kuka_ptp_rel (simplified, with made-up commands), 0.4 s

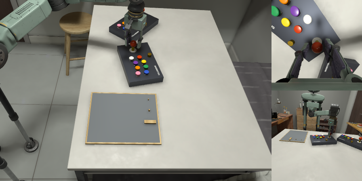R joints -57 100 81 77 82 100 101, 790 181 84, 0 0 -100, -85 53 0, 44. Torso joints 575. Camera 649 -707 789, 13 64 -76, 99 -11 7

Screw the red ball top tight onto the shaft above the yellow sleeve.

PTP_REL {A1 -0.06, A2 1.58, A3 1.96, A4 -0.17, A5 -1.94, A6 -1.41, A7 -46.01}
